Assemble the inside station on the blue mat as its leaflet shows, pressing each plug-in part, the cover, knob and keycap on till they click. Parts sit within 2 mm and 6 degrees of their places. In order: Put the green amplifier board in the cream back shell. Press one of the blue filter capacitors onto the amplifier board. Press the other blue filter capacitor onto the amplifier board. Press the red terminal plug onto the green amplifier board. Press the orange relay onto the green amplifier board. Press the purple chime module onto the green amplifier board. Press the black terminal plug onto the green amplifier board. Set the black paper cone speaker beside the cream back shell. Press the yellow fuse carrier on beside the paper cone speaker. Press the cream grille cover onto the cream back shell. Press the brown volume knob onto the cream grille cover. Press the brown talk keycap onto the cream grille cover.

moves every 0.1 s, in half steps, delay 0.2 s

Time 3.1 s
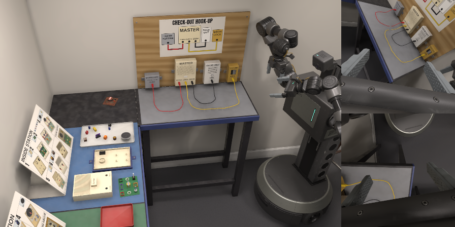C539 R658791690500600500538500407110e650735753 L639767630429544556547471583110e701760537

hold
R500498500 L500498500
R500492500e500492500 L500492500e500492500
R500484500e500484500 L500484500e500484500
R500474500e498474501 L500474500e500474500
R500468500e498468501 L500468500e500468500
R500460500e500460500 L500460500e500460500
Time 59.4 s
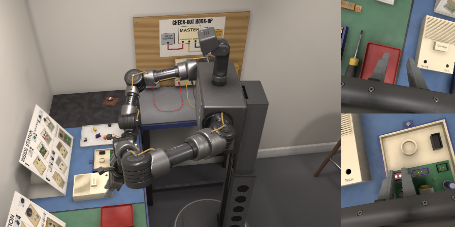C539 R419838560447584492487501599015e453749619 L427810488453588494487500599036e471719440

hold
R500502500
R500504500500500500510
R500504500500500500508
hold
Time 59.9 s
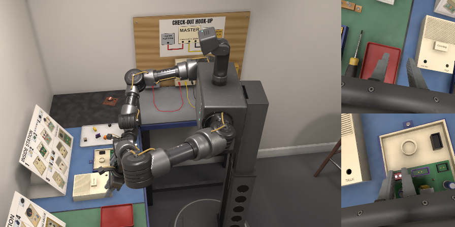C539 R419839560447584492487501599015e453749619 L427810488453588494487500599036e471719440

hold
R503492501
R503454501
R500416507500502500500
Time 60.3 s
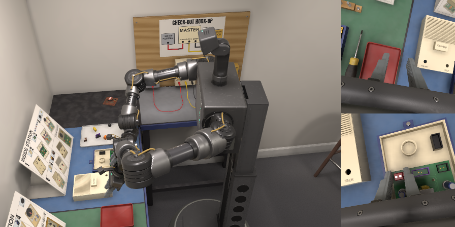C539 R419839560447584493487500599023e453749619 L427810488453588494487500599036e471719440

R491428543502512499500e493444523
R484470582501524497512e496468544
R479498608501530497500
R479502613500532496500
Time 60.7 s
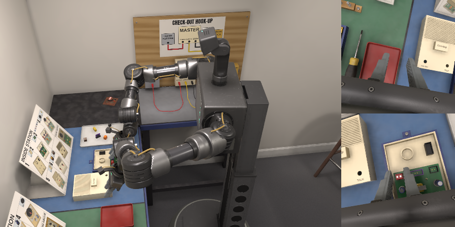C539 R419827562447584494489501599023e452741622 L427810488453588494487500599036e471719440

R478500611501532497500
R479502608501532497500
R481500607501530497500
R480504606501530497500
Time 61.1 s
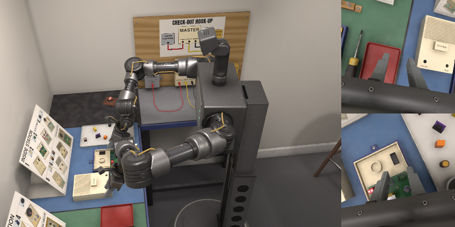C539 R415827584449586505511501599035e452740635 L426810488453588494487500599036e471719440

R475520594501526497500
R471536576501520497500
R478530546499512498500
R490512518500504500500
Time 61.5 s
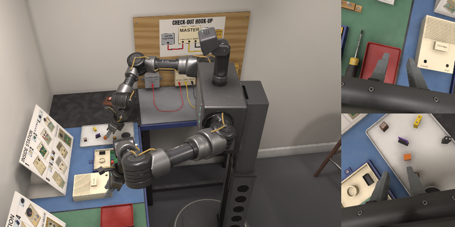C539 R410830607453587516533500594035e455742649 L427810488453588494487500599036e471719440

R499500498
hold
hold
hold
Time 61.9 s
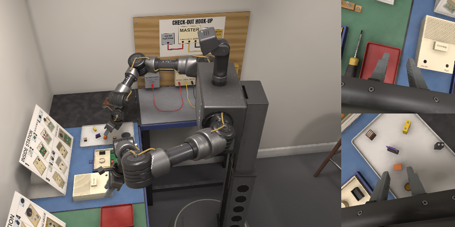C539 R408832611454587518536500593035e455743650 L427810488453588494487500599036e471719440

R489520504e500506496
R479540508500502500500
R477546509
R481536507
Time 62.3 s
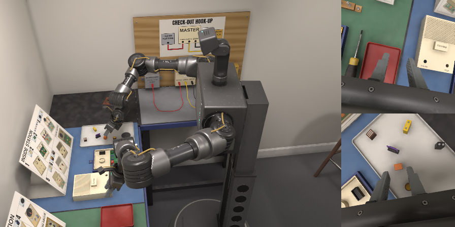C539 R407833611454587518536500593035e455743649 L427810488453588494487500599036e471719440

R487524505
R493514504
R497506502
hold
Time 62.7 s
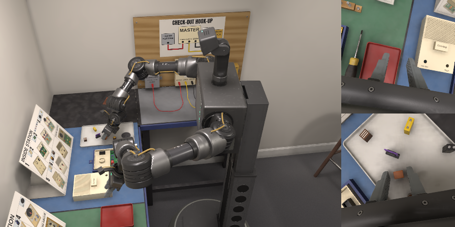C539 R403842612454587518537500593035e456748648 L427810488453588494487500599036e471719440

hold
R500500500500500500465
hold
hold
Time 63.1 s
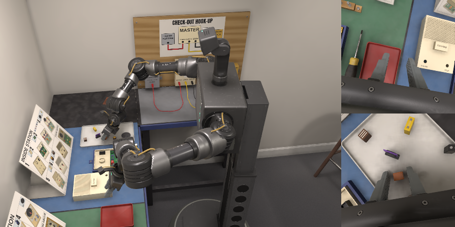C539 R402842612454587518536500593035e456748648 L427810488453588494487500599036e471719440

hold
hold
hold
R502492499
R502462499
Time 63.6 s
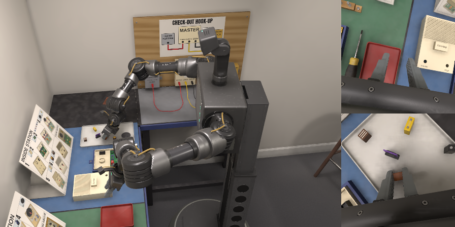C539 R402842613454587518536500593018e456748648 L427810488453588494487500599036e471719440

R503430498500498500500
R515416482500494500500
R531428463500486500500
R551458437500478500500
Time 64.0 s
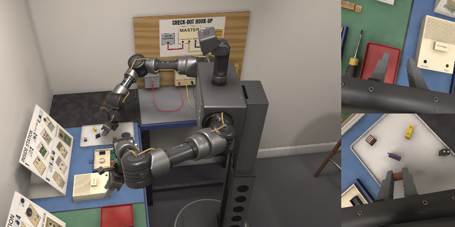C539 R403833612454587518536500593018e455744649 L427810488453588494487500599036e471719440

R565484421500472500500e492486472
R573498412500468500500e491496461
R575500411500468500500e488486449
R577502411501468497500e488480437
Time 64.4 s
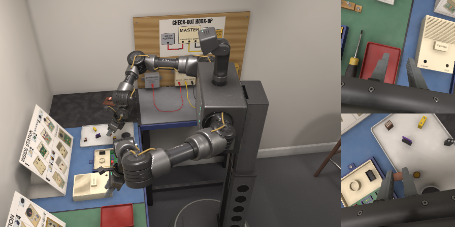C539 R415825597451587508517500598018e454738645 L427810488453588494487500599036e471719440

R576500412502468499500e489486432
R572510417500468500500e493502439
R563524427499472498500
R541544452499482498500
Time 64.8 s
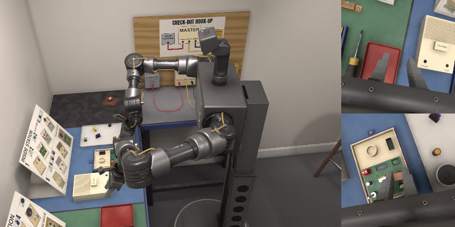C539 R430826579450587498495500600018e452736632 L427810488453588494487500599036e471719440

R519556477
R504544495
hold
hold
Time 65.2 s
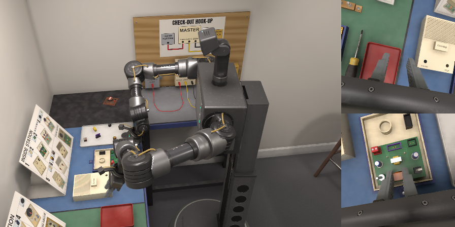C539 R436835573451587494487500599018e452742627 L427810488453588494487500599036e471719440

R501498502
hold
R498502501
R498508501500498500500
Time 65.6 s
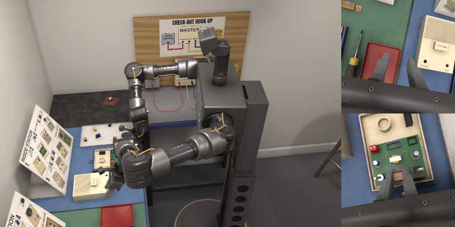C539 R436835573451587494487500599018e452744628 L427810488453588494487500599036e471719440

R498512501
R500512500
R500512500
R502512499
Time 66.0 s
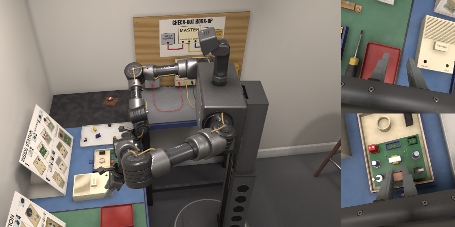C539 R435837573451587493486500599018e452745628 L427810488453588494487500599036e471719440

R500508500
R500508500
hold
hold
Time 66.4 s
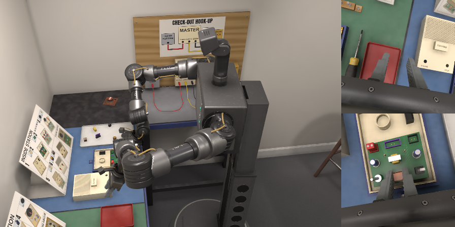C539 R436839573451587493486500599018e453746628 L427810488453588494487500599036e471719440

R500510500
R500516500
R500520500
R500524500
R498524501
hold
